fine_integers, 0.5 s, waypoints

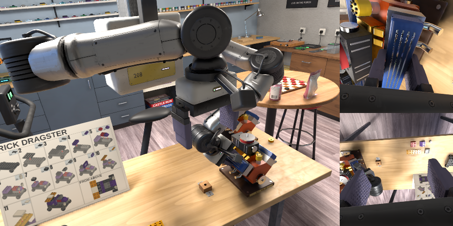R 603 -148 432, 0 0 -100, 0 -100 0, 94. L 407 120 129, 9 70 -71, -8 -70 -71, 33. Base. Camera 889 -380 645, -79 43 -43, 51 85 -8
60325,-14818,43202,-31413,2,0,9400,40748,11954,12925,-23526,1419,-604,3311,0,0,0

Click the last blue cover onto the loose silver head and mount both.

60331,-14815,43205,-31414,2,0,9400,40757,12498,12465,-23521,1419,-600,0,0,-1,0
